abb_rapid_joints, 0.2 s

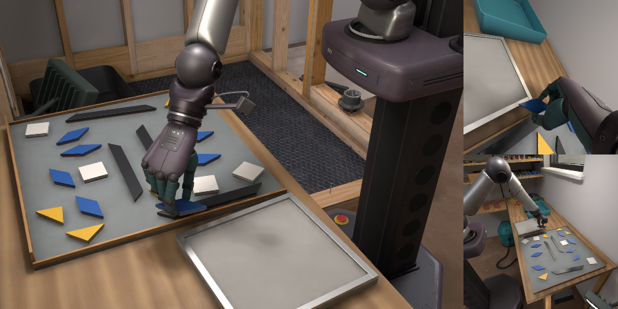R joints 9 53 29 97 -34 3 -4, 590 183 70, 0 0 -100, 76 65 0, 18, tips 15 24 124, 15 70 125, 6 43 67, -10 41 60, -22 41 54. Torso joints 691. Base. Camera 794 858 650, -34 -75 -57, -91 41 0
MoveAbsJ [9.4,53.3,29.3,96.8,-33.8,3.0,-4.5], vmax, fine, tool0;
g_MoveTo 17.7;
Set_thumb [15.0,23.8,124.1];
Set_index [15.1,69.7,125.3];
Set_middle [6.5,43.4,67.3];
Set_ring [-9.6,41.2,60.3];
Set_little [-21.6,40.5,54.4];
Set_torso [691.3];
Set_base [0.0,0.0,0.0];

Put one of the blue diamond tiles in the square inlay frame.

MoveAbsJ [-0.9,51.6,25.3,98.6,-31.9,0.5,-2.0], vmax, fine, tool0;
g_MoveTo 2.9;
Set_thumb [15.2,28.0,123.4];
Set_index [15.7,64.7,124.4];
Set_middle [6.4,43.4,67.2];
Set_ring [-9.6,41.3,60.2];
Set_little [-20.6,40.3,55.2];
Set_base [0.0,0.1,0.0];
